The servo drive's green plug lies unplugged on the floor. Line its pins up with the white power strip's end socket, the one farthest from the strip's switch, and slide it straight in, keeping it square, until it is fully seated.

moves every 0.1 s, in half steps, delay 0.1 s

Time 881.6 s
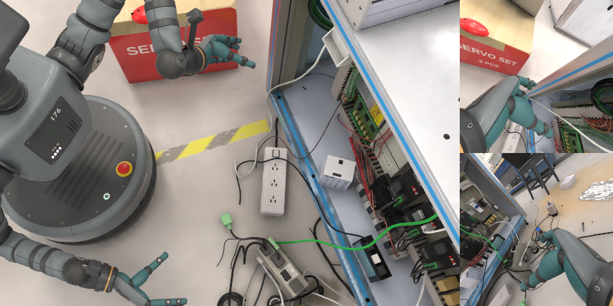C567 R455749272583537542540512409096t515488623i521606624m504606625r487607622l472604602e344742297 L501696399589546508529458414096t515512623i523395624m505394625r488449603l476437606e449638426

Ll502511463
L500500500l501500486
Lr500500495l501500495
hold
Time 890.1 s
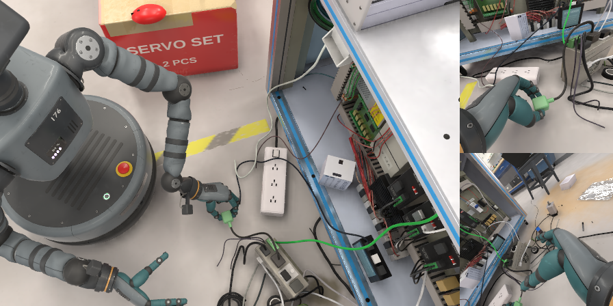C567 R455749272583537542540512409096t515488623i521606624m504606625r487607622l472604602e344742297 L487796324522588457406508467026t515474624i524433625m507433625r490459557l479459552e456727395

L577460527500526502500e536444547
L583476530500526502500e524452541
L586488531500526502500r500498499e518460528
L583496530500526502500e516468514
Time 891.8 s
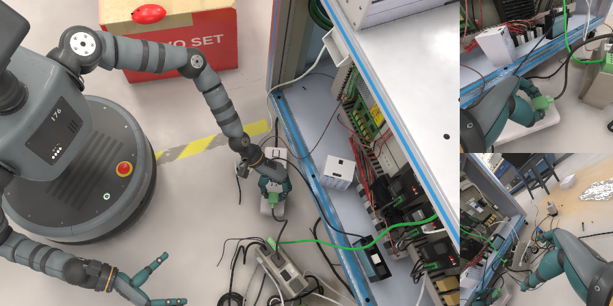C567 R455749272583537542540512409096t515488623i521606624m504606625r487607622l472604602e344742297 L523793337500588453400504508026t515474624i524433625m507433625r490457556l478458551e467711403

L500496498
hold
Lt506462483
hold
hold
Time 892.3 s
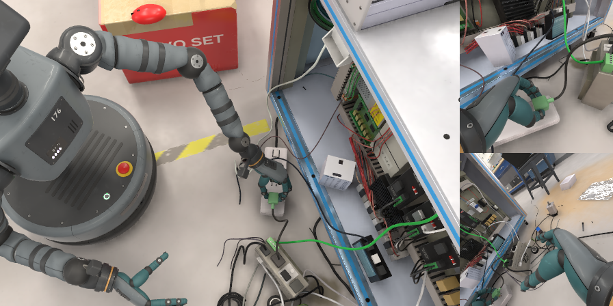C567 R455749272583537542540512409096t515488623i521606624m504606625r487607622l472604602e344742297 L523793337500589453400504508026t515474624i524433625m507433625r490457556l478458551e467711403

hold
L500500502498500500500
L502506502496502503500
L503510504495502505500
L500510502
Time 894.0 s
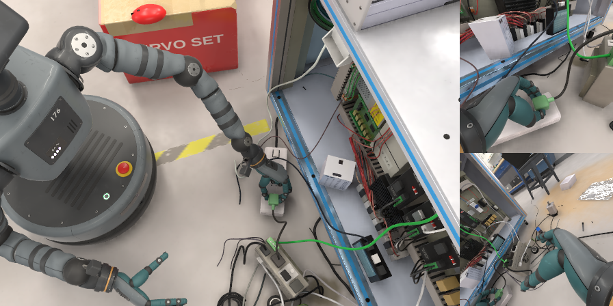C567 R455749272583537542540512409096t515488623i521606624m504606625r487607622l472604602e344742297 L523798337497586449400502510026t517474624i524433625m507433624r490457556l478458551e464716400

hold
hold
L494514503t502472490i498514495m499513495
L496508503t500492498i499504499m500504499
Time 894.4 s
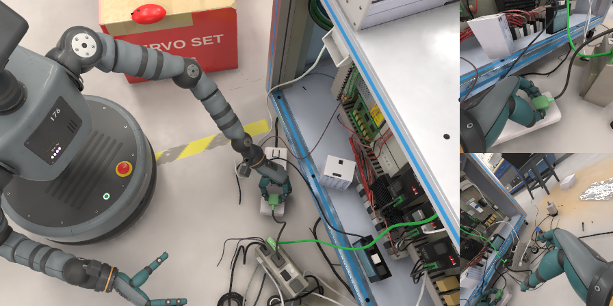C567 R455749272583537542540512409096t515488623i521606624m504606625r487607622l472604602e344742297 L523799337497586449401503510026t517474624i524433625m507433624r490457556l478458551e463717400

L498504500t500501500i500499500m500499500
L498502500t500501500i500499500
Lt500501500i500498500m500498500
R498498500 L498500502t500501500i500498500m500498500
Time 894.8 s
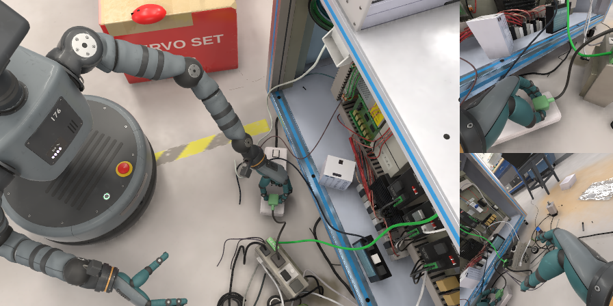C567 R455749272583537542540512409096t515488623i521606624m504606625r487607622l472604602e344742297 L523799337497587450400502510030t516476624i524432625m507432624r490457556l478458551e464716400

L498492500t500506500i500494500m500493501r500501502l500501501
L500480500t499511500i500489500m499486501r500502504l500501504
L500462500t499514500i499485500m499482501r500503505l500501503
L497450505t499511500m499488500r500501506l501501505
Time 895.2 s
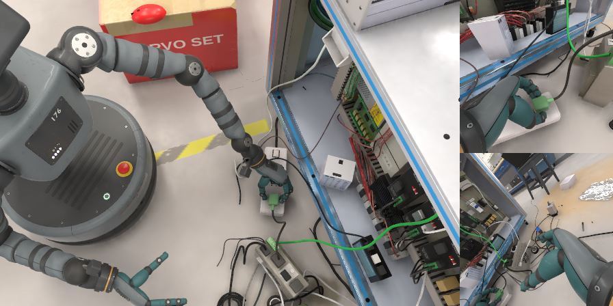C567 R455749272583537542540512409096t515488623i521606624m504606625r487607622l472604602e343742297 L523797337497587450400502509042t516482624i524425625m507425625r490458558l478459552e465715401

L489434506499496494500m500495500l500500503
L483426507500492486500i500498500r500500504l500500503e500468555
L479430507500492484500m500501500l500500502
L479440507498492484500r500500502
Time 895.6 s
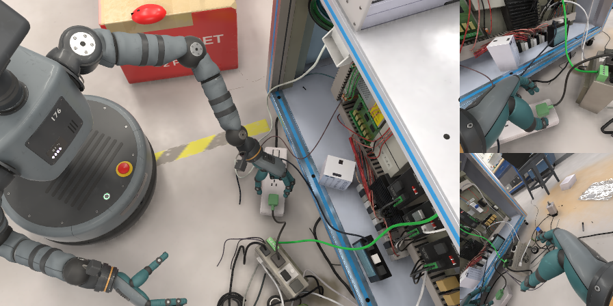C567 R455749272583537542540512409096t515488623i521606624m504606625r487607622l472604602e343742297 L521782338505587450401509505064t515493624i523414625m507413625r490459564l478460557e466705414

L481458509496494488500
L487472506497496492500r500500501l501500501
L492484503499498496500
Ll500501501
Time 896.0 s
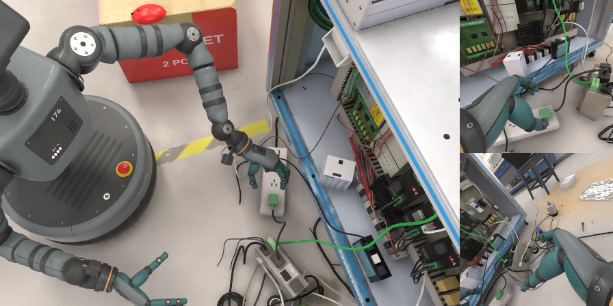C567 R455749272583537542540512409096t515488623i521606624m504606625r487607622l472604602e343742297 L518773340514585449401516501064t515493624i524414625m507414625r490459566l478460558e465705418

L498500498500500500500l500501501
hold
L500500500
hold
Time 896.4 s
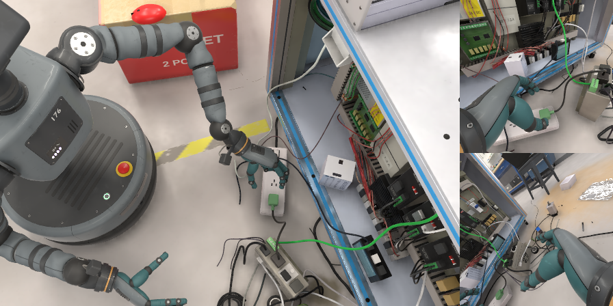C567 R455749272583537542540512409096t515488623i521606624m504606625r487607622l472604602e343742297 L517773340514585450401517500064t515493624i524414625m507414625r490460566l479461560e464704419

hold
hold
hold
hold
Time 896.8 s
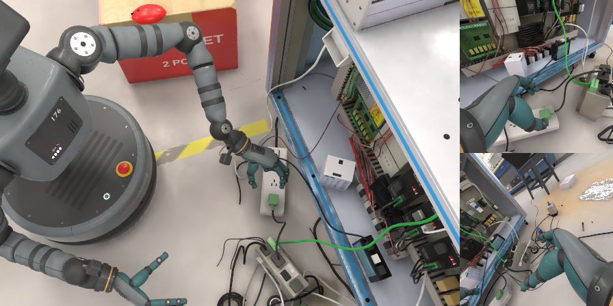C567 R455749272583537542540512409096t515488623i521606624m504606625r487607622l472604602e343742297 L518773340514585450401517500064t515493624i524414625m507414625r490460566l479461560e464704419

done
